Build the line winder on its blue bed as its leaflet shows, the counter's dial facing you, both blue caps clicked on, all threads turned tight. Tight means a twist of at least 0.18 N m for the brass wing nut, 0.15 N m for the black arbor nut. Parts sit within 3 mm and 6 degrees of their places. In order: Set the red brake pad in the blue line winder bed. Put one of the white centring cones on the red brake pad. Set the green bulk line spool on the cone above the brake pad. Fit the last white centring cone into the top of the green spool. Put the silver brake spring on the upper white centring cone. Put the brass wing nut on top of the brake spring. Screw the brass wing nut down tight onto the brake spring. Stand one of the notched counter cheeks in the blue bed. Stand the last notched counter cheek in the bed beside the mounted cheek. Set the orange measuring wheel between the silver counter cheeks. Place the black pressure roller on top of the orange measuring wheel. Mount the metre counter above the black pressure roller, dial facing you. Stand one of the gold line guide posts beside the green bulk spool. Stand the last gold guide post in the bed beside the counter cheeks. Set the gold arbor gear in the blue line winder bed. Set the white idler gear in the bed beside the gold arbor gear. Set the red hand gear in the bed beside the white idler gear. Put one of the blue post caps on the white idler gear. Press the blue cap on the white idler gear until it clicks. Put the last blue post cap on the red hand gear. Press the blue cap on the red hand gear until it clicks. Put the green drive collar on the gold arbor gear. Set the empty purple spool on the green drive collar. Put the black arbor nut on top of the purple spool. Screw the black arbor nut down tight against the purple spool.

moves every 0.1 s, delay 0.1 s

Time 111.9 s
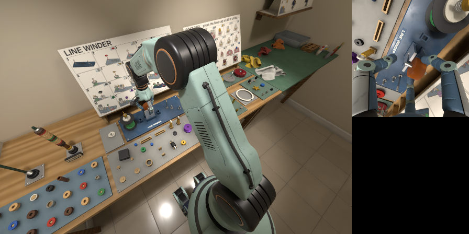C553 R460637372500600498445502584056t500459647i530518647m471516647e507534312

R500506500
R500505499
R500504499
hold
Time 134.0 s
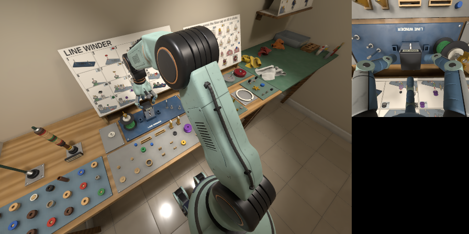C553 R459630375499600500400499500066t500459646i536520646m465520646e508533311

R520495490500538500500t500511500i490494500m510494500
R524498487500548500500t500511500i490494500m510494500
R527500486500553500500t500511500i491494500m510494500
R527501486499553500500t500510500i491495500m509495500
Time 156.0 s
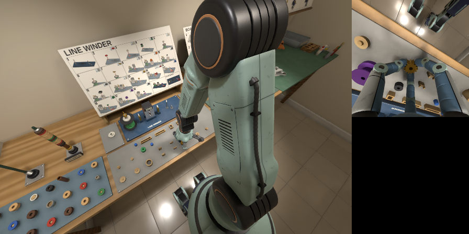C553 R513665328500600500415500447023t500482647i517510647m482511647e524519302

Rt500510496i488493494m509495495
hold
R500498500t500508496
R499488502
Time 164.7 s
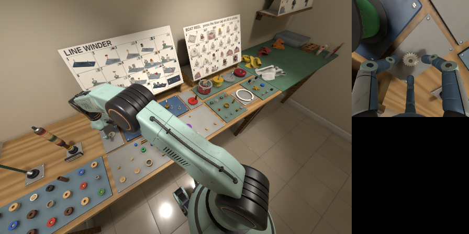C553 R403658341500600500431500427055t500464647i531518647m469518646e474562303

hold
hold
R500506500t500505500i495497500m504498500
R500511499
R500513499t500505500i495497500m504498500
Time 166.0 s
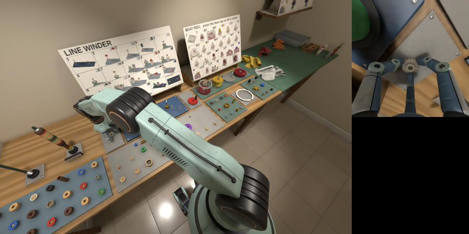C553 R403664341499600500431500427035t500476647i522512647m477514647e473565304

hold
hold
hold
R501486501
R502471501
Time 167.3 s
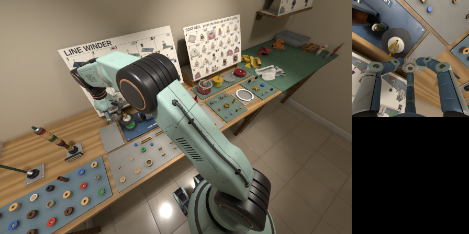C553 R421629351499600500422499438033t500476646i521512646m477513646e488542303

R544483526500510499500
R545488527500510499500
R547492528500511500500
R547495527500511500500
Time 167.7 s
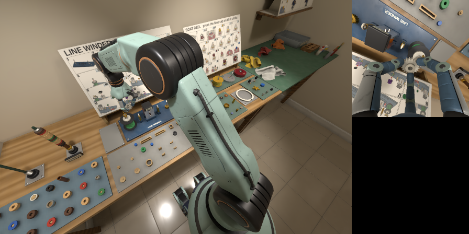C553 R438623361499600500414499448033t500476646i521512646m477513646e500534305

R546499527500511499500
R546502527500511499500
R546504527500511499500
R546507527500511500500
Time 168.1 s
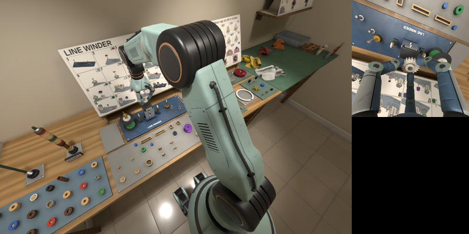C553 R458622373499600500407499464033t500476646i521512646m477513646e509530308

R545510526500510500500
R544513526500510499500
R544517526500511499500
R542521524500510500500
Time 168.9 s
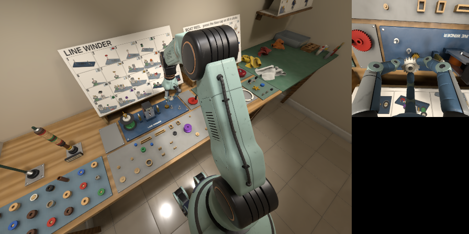C553 R495640394499600500400499493033t500476646i521511647m478514646e521535321

R500537500500500500500
R500526499
R500513500
R500504500
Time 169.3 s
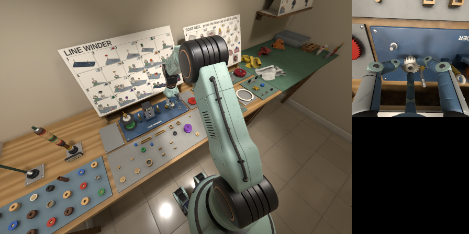C553 R495654394500600500400500493033t500476646i521511647m478514646e519542327

hold
hold
Rt500504499i492496497m506496498
R500501500
R500502499
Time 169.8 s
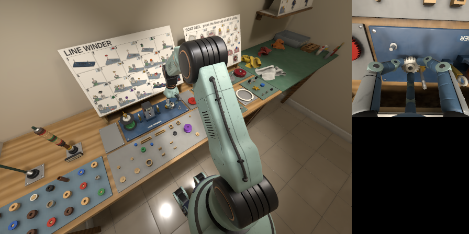C553 R495654395499600500400499493033t500476646i521511647m478514646e519542327

R500504499
R500505500
R500505500
R500505500
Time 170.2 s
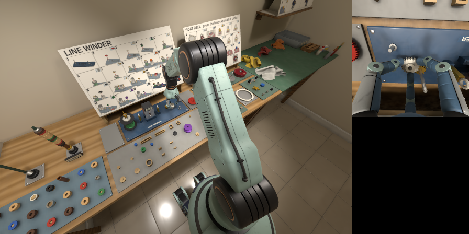C553 R495656394499600500400499493033t500476646i521511647m477513646e519543328

R500506500
R500506500
R500505500
R500505500
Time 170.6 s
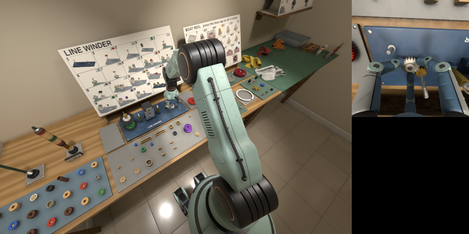C553 R495659394499600500400499493033t500476646i521511647m477513646e519544328

R500505500
R500505500
R500505500
R500505500
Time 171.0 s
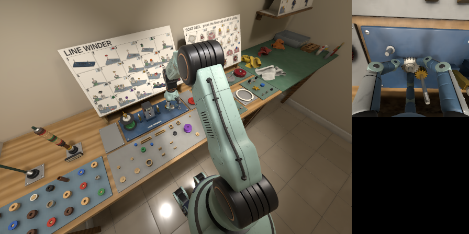C553 R495661394499600500400499493033t500476646i521511647m477513646e518545329

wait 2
Rt500504499i495498498m505497498
Rt500501500i498499500m502499500
Rt500499500i501501500m499501500
Rt500497500i503502500m497502500
Rt500495500i504502500m496503500
Rt500494500i506504500m495503500
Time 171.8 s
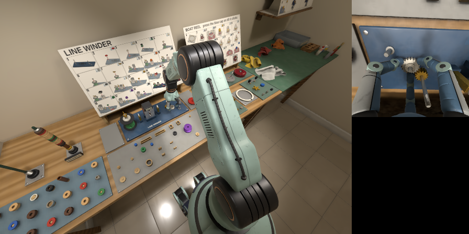C553 R495662394499600500400499493037t500474647i522512647m476514646e518546329

Rt500496500i504503500m498501500
hold
R500499500
R500492500
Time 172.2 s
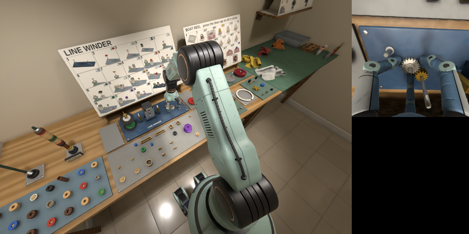C553 R495662394499600500400499493047t500469647i527515647m472516646e518546329

R500484500
R500483500
R500485500
R500492501
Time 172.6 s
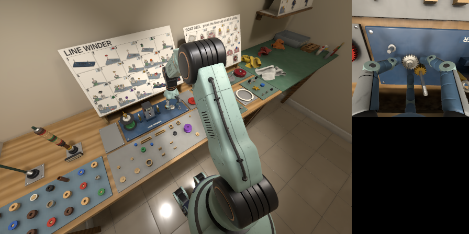C553 R495656394499600500400499493047t500469647i528516647m472516646e519543328

hold
R500500500
hold
R502499500500501500500t500494500i505503500m495503500
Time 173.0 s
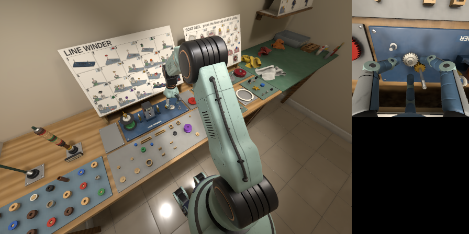C553 R495654394499600500400499493047t500469647i528516647m472516646e519542327

R510495504500503500500t500482500i515509500m485509500
R521491510500506500500t500479500i518511500m482510500
R536489517500510500500
R548491521500513500500
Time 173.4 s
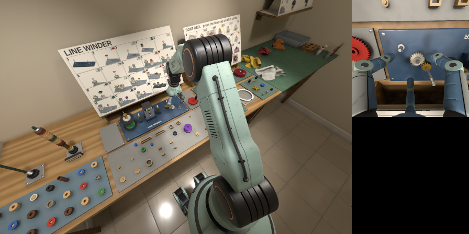C553 R502652397499600500400499499081t500450647i542524647m458524647e522541327

R554496523500515500500
R555500524500516500500
R550507522500514499500
R542513519501512499500
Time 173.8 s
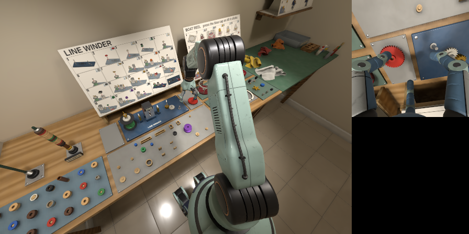C553 R522650406499600500402499519090t500447647i546527647m454526646e532543332

R526516512501508500500
R513516505
R504511501500501499500
hold
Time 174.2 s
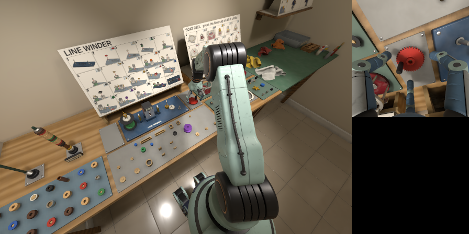C553 R535657411499600500405499531090t500447647i546527647m454526646e537549336

hold
hold
R499506500t500505500i496497500m505497500
R499512500
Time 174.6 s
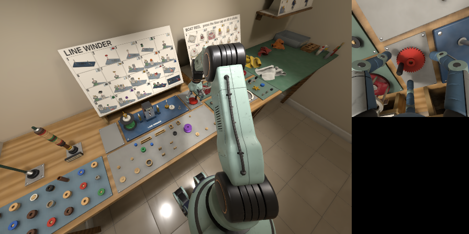C553 R535657412500600500405500531090t500447647i546527647m454526646e537550337

R499513500t500505500
R500511500t500505500i496498500m504498500
R500508500t500505500i496498500m504498500
R500504500t500505500i496498500m504498500
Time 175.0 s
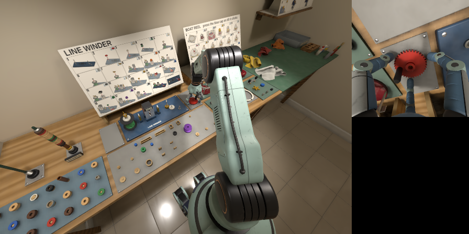C553 R535663411500600500405500531078t500453647i541524647m460523646e537552338

Rt500505500i496498500m504498500
Rt500505500i495497500m504498500
Rt500505500m504498500
Rt500501500i495497500m504498500
Rt500504499i495497499m505497499
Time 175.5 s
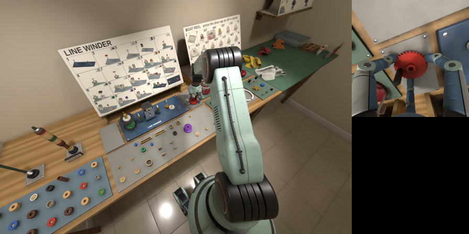C553 R535663412500600500405500531068t500459647i537521647m464521646e537553339

Rt500508498i489494497m510494498
Rt500513497i485492496m515491496
Rt500512497
hold
Ri486492496
R499498500
R497490498
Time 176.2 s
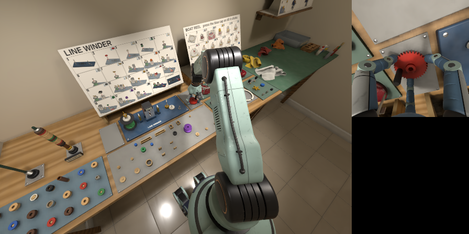C553 R535663411500600500405500531065t500460646i535521647m465520646e537553339

R494481495
R482476487
R470476479
R463480473
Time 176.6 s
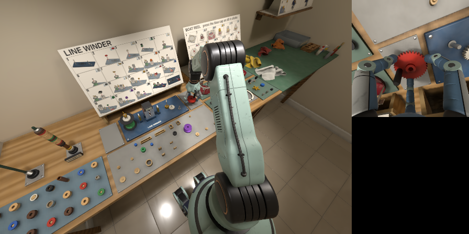C553 R529655408500600501405500531065t500460646i535521646m465520646e535547335

R460486471
R463495473
R469503477
R481510486
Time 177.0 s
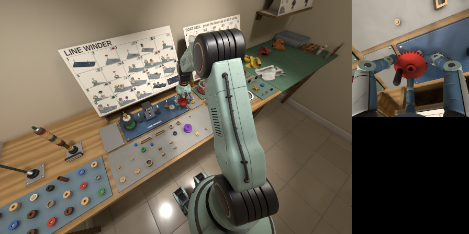C553 R513651396500600501405500531065t500460646i535521646m465520646e528538327

R492513494
R498510499
Ri487491496m515492496
hold
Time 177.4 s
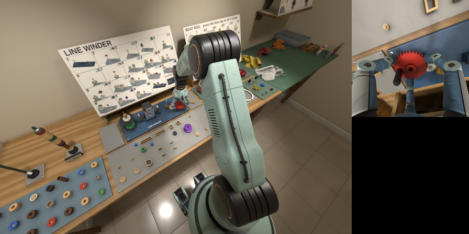C553 R509655393500600500405500531065t500460646i535521646m465520646e525539326

hold
R500500500500501501500
R500502499500503501500
R500503499500504500500
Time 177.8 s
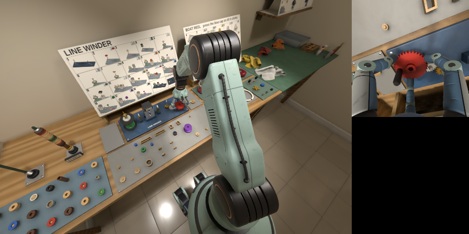C553 R509655393499600500405499532064t500460646i536520646m465520646e525539326

R500504499
R500505500
R500506500
R500505500
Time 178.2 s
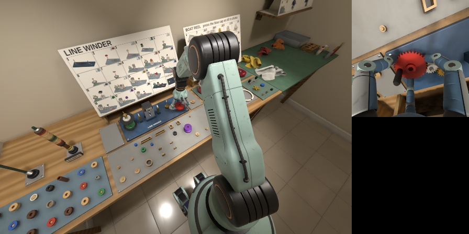C553 R509657393500600500406499535064t500460646i536520646m465520646e525540327

R500505500
R500506500
R500506500
R500505500
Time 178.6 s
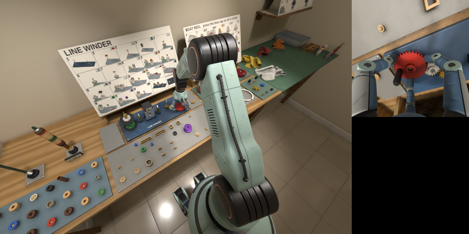C553 R509660393500600500406499535064t500460646i536520646m465520646e525541328

R500504500
R500505499
R500505499
R500504500
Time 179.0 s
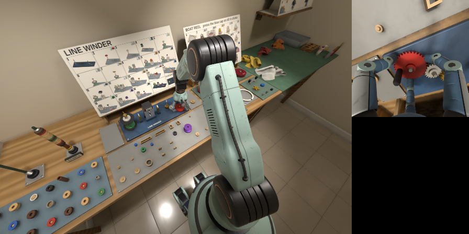C553 R509661393500600500406499535064t500460646i536520646m465520646e525542329

hold
hold
Ri486493497m513491497
hold
Rt500506499i493496499m507496499
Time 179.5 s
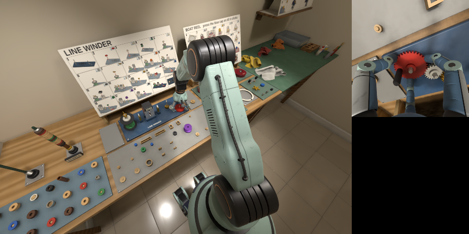C553 R509662393499600500406499535064t500460646i536520646m465520646e525543329

Rt500499500i500499500m501500500
Rt500498500i502501500m499501500
Rt500496500i504502500m497502500
Rt500493500i506503500m494504500
Rm494504500
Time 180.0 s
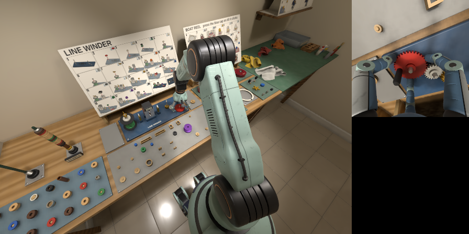C553 R509662393499600500406499535069t500458646i538522646m463521646e525543329

Ri502502500m494503500
Rt500499500m496502500
R500493500
R500480500
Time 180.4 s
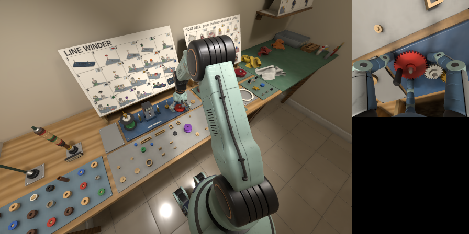C553 R509662393499600500406499535081t500452647i542524646m457525646e525543329

R500472500m501499500
R500473500m502499500
R500481500
R500492500
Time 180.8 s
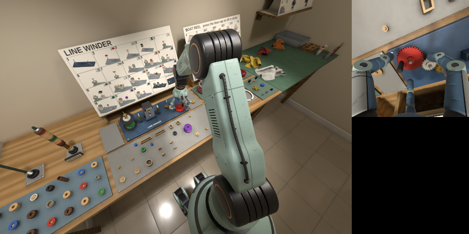C553 R509652393499600501406499535081t500452646i541524646m457525646e526538325

hold
hold
R494495492500502500500t500506500i495497500m505497500
R488489481500505500500t500512500i490494500m510494500
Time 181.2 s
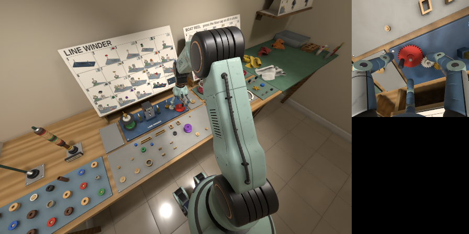C553 R509650393500600500406499535080t500452646i541524646m458524646e526537325

R480488467500509500500t500512500i490494500m510494500
R473491456500512500500t500512500i490494500m510494500
R470494451500513500500t500511500i490494500m510494500
R469496449499514500500t500502499i497498499m503498499
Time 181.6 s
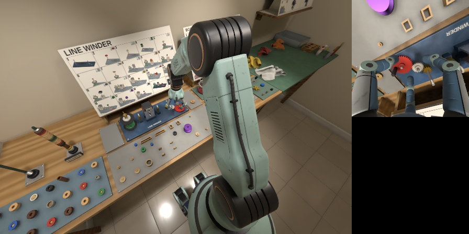C553 R501646380499600501411499546056t500465647i531518647m468518647e523529316

R469499449499514500500t500506498i492495498m508496498
R469501450499514500500t500501500i499499500m501499500
R469503450499514501500t500506500i494496499m506497499
R469505449499514501500t500501501i500500501m501499501
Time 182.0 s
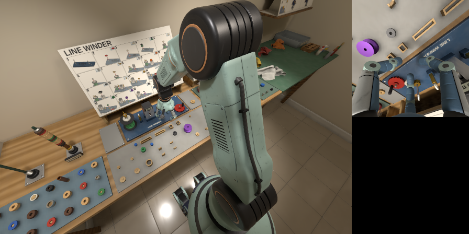C553 R487645358500600501423500564039t500472645i524514646m475514645e519522304

R469508449500514500500t500502499i496498499m504498499
R470512451500514500500t500499501i501501501m498501501
R473516456499513501500m499500501
R478520463499511501500m499501501
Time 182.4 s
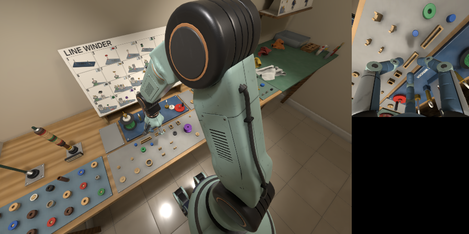C553 R474649336500600501438499578035t500474646i522513646m478513646e514520296

R486520477499506500500
R493518489499503500500
R498511497
hold
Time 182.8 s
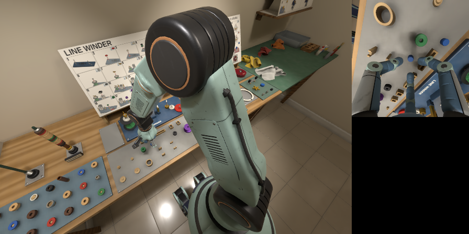C553 R467656326500600500446500584038t500473647i523513647m476514647e507523296

hold
hold
R499506500t500506500i496497500m504497500
R499512500
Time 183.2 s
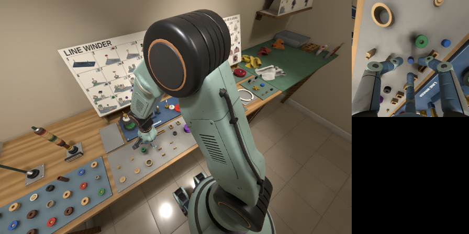C553 R467658325500600500447500585038t500473647i523513647m477514647e507524296

R500513500t500506500i496497500m504497500
R500511500t500506500i496498500m504498500
R500507500t500506500i496498500m504498500
R500504500t500506500i495498500m504498500
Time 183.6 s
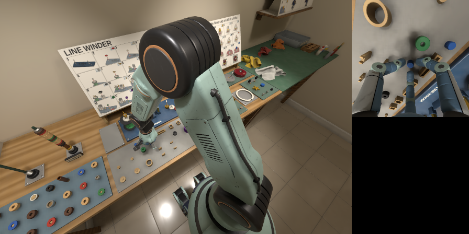C553 R467663325500600500447500585026t500481647i519510647m481511647e504526299

Rt500506500i495498500m504498500
Rt500506500i495497500m504498500
Rt500506500i496497500m505497500
Rt500502499i498498499m502499499
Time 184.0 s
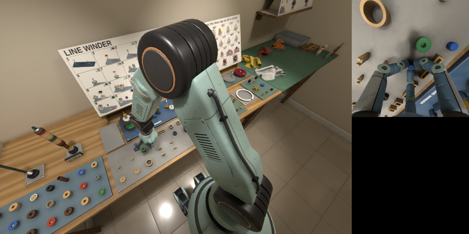C553 R467664325500600500447500585014t500488647i514508647m485509647e503527299

Rt500505497i494496496m506496496
Rt500508495i489494494m510494494
Rt500509495i488494494m512494494
Ri489494494
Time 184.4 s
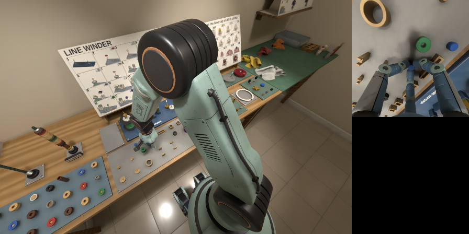C553 R467664325500600500447500585012t500489647i513508647m486508646e503527299

R500498501
R502488503500499500500t500507496
R505478506500497500500
R513472516500492500500
